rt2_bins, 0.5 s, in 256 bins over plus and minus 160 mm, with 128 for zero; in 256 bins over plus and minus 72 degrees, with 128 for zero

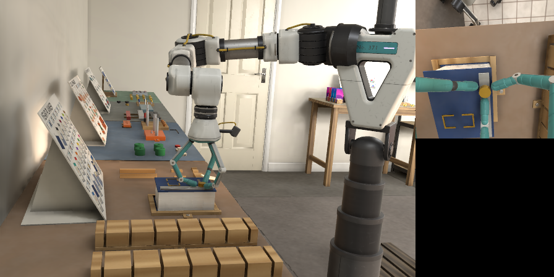R 469 -302 850, 0 0 -100, 98 21 0, 26, tips 0 -20 168, 17 10 168, -17 9 168. Base. Camera 1400 330 1222, -82 -54 -19, -56 82 6

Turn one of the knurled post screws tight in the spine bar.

0 128 128 128 128 128 128 232 128 132 128 125 126 128 131 126 128 128 128 128
